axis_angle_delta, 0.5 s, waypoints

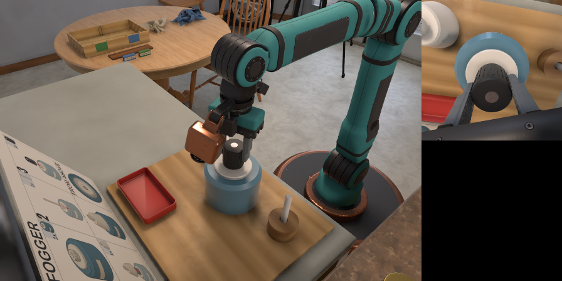R 624 -222 160, 0 0 -100, -3 100 0, 49. Camera 1109 20 635, -65 -41 -63, -53 85 -1

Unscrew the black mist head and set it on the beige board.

position: 0.0 0.0 0.1; rotation: 0.00 0.00 1.00 69.0; gripper: 3.9
